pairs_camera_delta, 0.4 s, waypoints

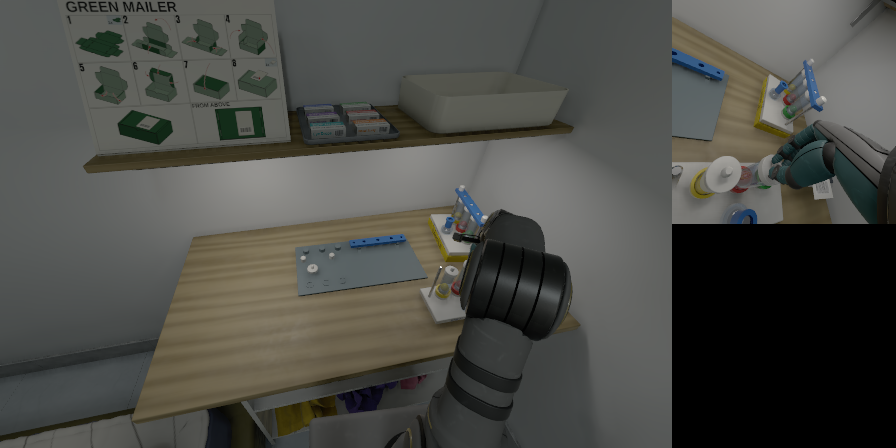R 384 104 729, -4 81 58, 48 -49 72, 2, tips 13 31 105, 18 46 105, 3 46 105. Base. Camera 710, 0 -77 -64

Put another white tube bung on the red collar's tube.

position x=-1 y=+11 z=+8 grip=-2 thumb thumb_x=+2 thumb_y=+7 thumb_z=-2 index index_x=-1 index_y=-7 index_z=-3 middle middle_x=+0 middle_y=-2 middle_z=-1 | base forward=+0 left=+0 turn_left=+0.0
